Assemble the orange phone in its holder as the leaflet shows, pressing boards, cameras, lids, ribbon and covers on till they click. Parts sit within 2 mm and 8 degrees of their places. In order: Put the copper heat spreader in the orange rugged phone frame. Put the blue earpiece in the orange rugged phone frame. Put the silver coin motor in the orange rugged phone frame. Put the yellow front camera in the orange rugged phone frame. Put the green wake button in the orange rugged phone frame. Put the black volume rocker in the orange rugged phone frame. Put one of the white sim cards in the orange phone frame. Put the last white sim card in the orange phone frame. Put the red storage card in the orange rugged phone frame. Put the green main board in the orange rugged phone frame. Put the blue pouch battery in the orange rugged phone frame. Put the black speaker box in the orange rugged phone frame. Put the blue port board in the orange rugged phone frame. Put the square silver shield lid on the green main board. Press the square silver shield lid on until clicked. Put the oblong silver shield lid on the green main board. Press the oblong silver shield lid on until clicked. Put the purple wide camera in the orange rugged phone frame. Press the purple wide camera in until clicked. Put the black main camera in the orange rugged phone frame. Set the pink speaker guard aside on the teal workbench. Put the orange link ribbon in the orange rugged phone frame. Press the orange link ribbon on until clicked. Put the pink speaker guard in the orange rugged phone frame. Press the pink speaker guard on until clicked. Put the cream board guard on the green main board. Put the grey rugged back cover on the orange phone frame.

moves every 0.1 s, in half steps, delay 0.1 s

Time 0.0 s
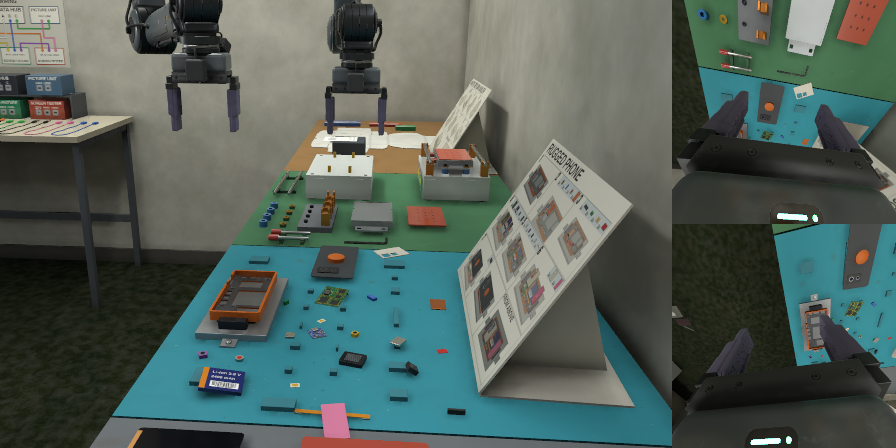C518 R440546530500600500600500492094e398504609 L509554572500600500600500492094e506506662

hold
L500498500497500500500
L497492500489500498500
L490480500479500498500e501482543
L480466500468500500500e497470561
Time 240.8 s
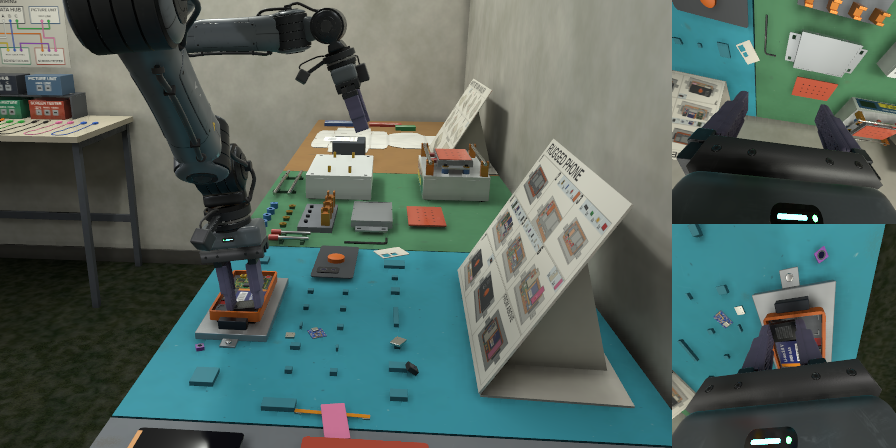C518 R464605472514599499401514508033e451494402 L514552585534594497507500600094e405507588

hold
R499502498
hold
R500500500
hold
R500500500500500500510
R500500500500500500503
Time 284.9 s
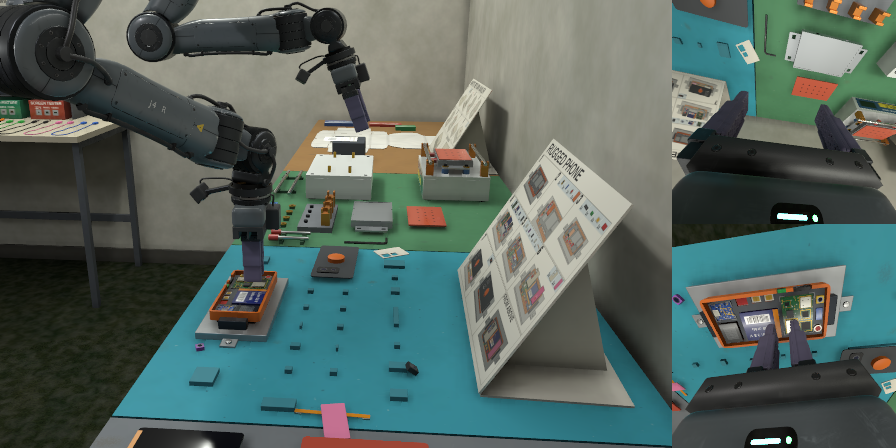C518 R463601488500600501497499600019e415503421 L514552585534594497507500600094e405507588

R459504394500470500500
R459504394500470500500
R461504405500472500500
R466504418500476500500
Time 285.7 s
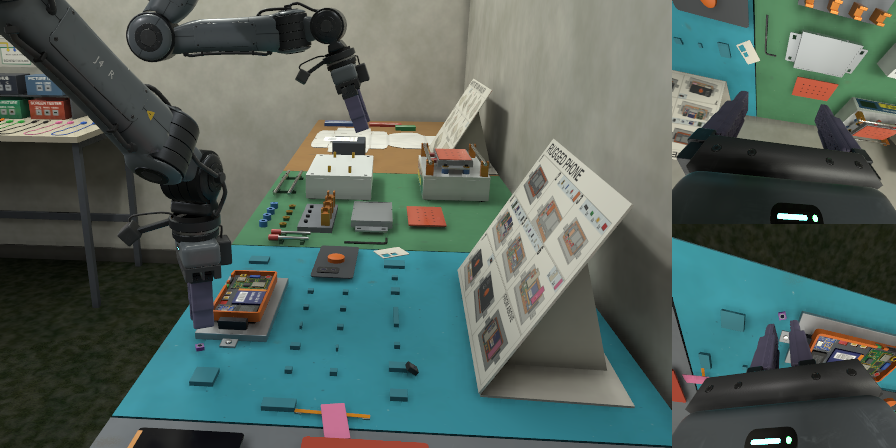C518 R450603455500600501464499593019e418484400 L514552585534594497507500600094e405507588

hold
hold
R500510500
R500522500
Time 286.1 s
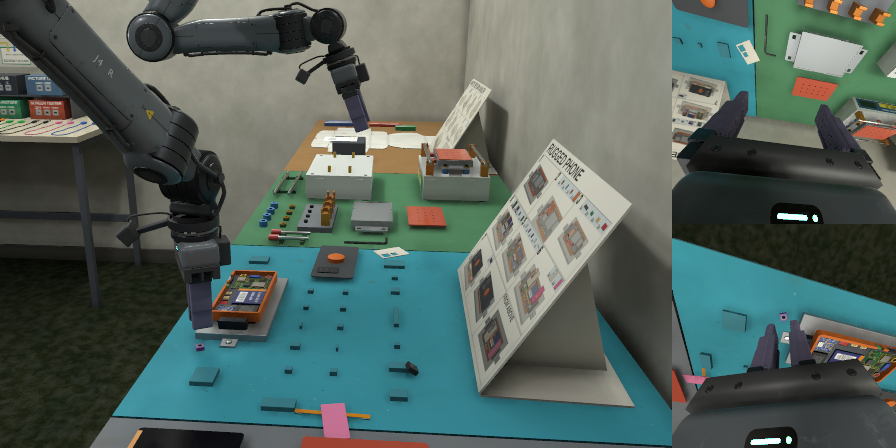C518 R450604455500600501464500593019e418484400 L514552585534594497507500600094e405507588

R498532501
R500534503
R500530500
R500522500
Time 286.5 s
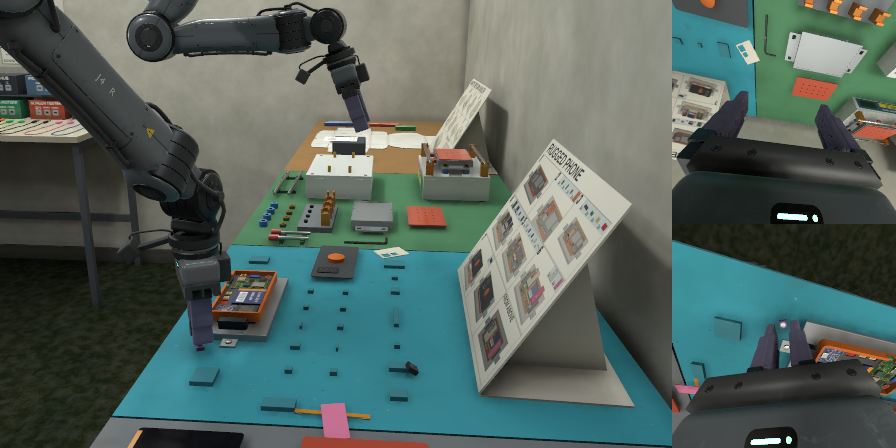C518 R450611455500600501464499593019e417488404 L514552585534594498507500600094e405507588

R499514498
R500508500
hold
hold
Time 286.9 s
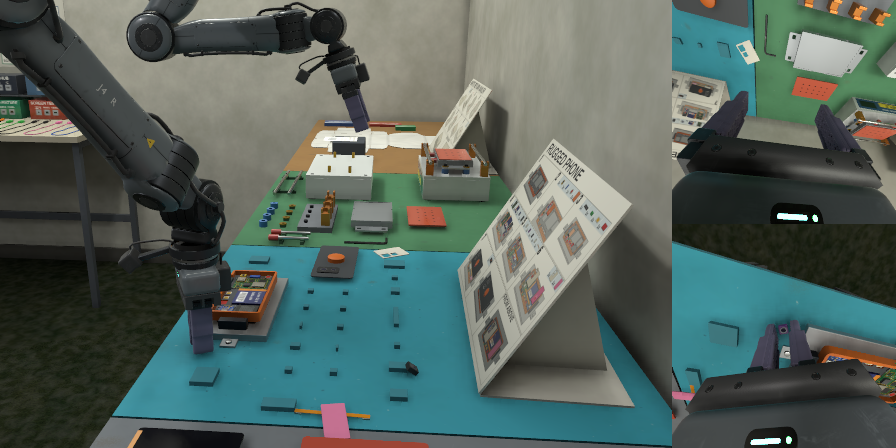C518 R450613455500600501464500593019e417490405 L514552585534594497507500600094e405507588

hold
R500500500500500500481
hold
hold
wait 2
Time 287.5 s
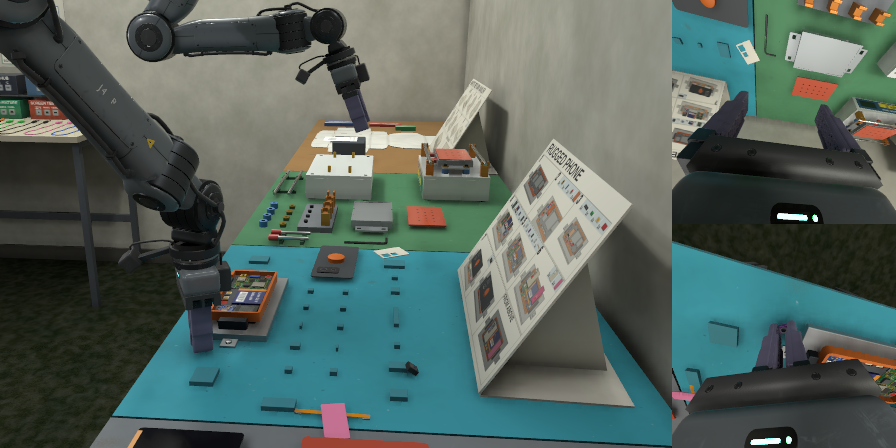C518 R450613455500600501464500593011e417490405 L514552585534594497507500600094e405507588

hold
R500496500
R500488500
R500478500
R500466500
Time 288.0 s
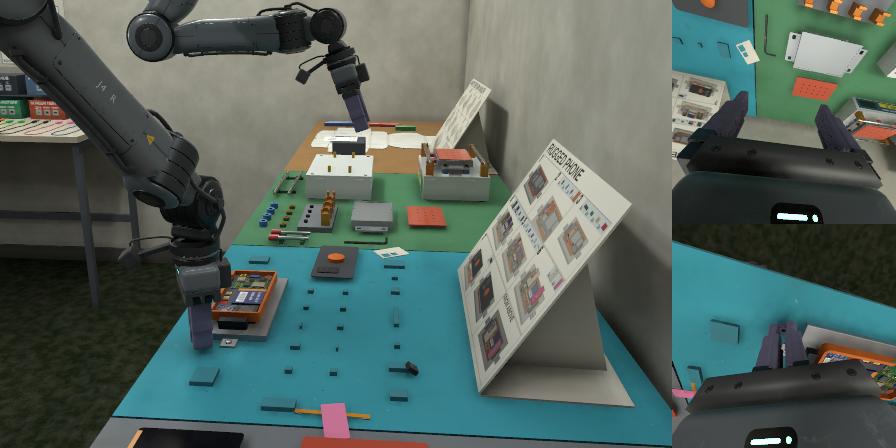C518 R450610455500600501464499593011e417488403 L514552585534594497507500600094e405507588

R501460504500502500500
R504460512500504500500
R512470538500510500500
R522484573500520500500
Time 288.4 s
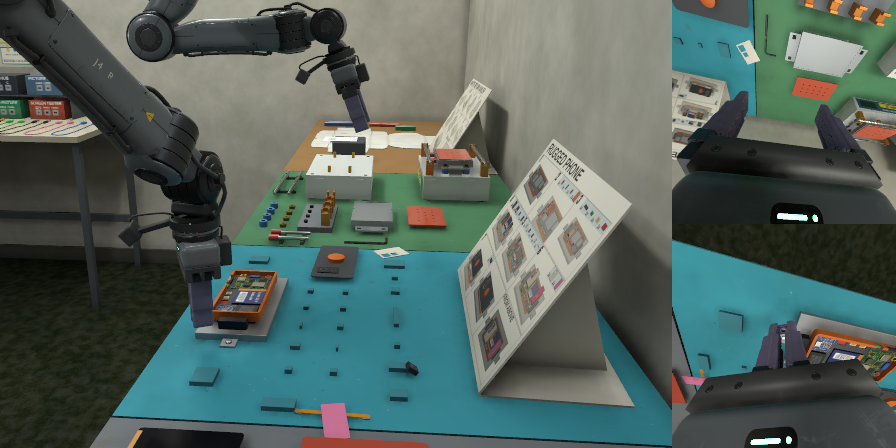C518 R451602458500600501468500595011e417486402 L514552584534594497507500600094e405507588

R531496601500526500500
R533500614498530501500e495572575
R535500618500532500500e507572579
R537500616500532500500e518568580
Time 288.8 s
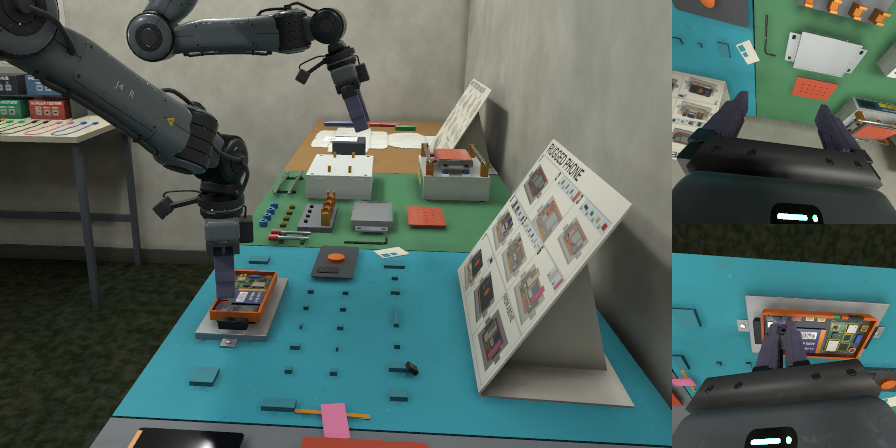C518 R458601482500600500490500599011e415500417 L514552585534594498507500600094e405507588

R532502603500528500500
R527506582500522500500
R516508553500514500500
R506506523
